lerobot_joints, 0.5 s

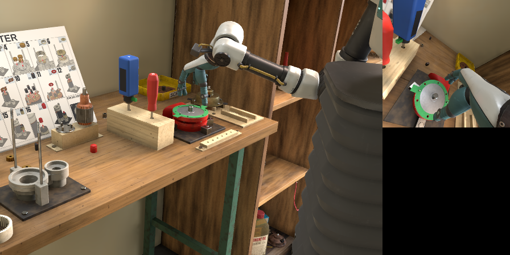R joints 7 12 101 -13 -80 41, 462 -360 96, 0 -1 -100, 76 -65 0, 83, tips 15 -3 125, 24 97 126, 6 93 126, -10 40 66, -21 39 59. Torso joints 452. Base. Camera 335 988 557, 9 -92 -38, -99 -12 7
{"j1.pos": 7.3, "j2.pos": 12.0, "j3.pos": 100.9, "j4.pos": -12.6, "j5.pos": -79.9, "j6.pos": 41.2, "grip.pos": 87, "thumb_x.pos": 14.7, "thumb_y.pos": -3.0, "thumb_z.pos": 125.4, "index_x.pos": 23.6, "index_y.pos": 97.1, "index_z.pos": 126.1, "middle_x.pos": 6.4, "middle_y.pos": 93.4, "middle_z.pos": 126.1, "ring_x.pos": -9.9, "ring_y.pos": 39.9, "ring_z.pos": 66.1, "little_x.pos": -21.3, "little_y.pos": 38.8, "little_z.pos": 59.4, "t1.pos": 452.1, "forward.pos": 0.0, "left.pos": 0.0, "turn_left.pos": 0.0}

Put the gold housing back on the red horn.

{"j1.pos": 6.0, "j2.pos": 28.7, "j3.pos": 96.1, "j4.pos": -1.6, "j5.pos": -80.0, "j6.pos": 55.7, "grip.pos": 95, "thumb_x.pos": 14.8, "thumb_y.pos": -6.9, "thumb_z.pos": 124.7, "index_x.pos": 23.6, "index_y.pos": 101.1, "index_z.pos": 125.1, "middle_x.pos": 6.3, "middle_y.pos": 100.9, "middle_z.pos": 125.4, "ring_x.pos": -9.9, "ring_y.pos": 39.8, "ring_z.pos": 66.1, "little_x.pos": -20.7, "little_y.pos": 38.9, "little_z.pos": 58.7, "t1.pos": 452.1, "forward.pos": 0.0, "left.pos": 0.0, "turn_left.pos": 0.0}
